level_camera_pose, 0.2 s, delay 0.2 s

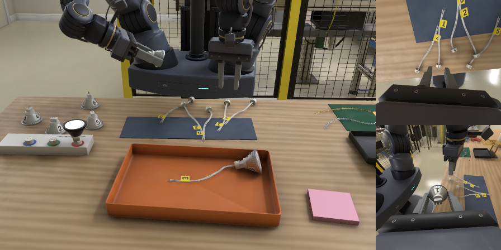R -86 317 952, 84 50 21, 24 0 -97, 48. L 113 380 926, 0 100 0, -97 0 24, 30. Camera 450, 0 48 88, 100 0 0
R479579488584550521524500403048 L528595482500600500403500524030

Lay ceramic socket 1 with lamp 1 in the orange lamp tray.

R479579488584550521524500403038 L528606482500600500403500523030
